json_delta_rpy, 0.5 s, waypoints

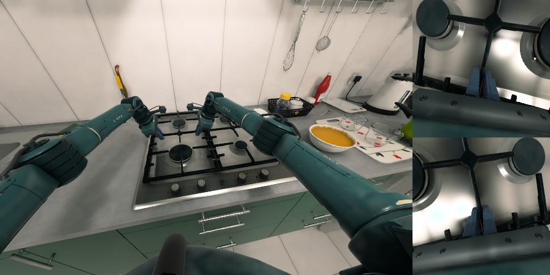R 692 -82 34, 22 36 -91, 97 0 24, 9. L 692 99 34, 22 -32 -92, -97 0 -24, 9. Base. Head -11 38. Camera 115 -16 452, 77 -15 -62, -19 -98 0

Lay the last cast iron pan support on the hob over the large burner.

{"right": {"position": {"x": 0.8, "y": -0.1, "z": 0.0}, "rotation": {"roll": -0.1, "pitch": -0.5, "yaw": -0.5}, "grip": 0.40}, "left": {"position": {"x": -0.3, "y": -0.9, "z": -3.0}, "rotation": {"roll": -0.1, "pitch": -0.5, "yaw": -0.5}, "grip": 0.40}, "base": {"forward": 0.0, "left": 0.1, "turn_left": 0.0}}
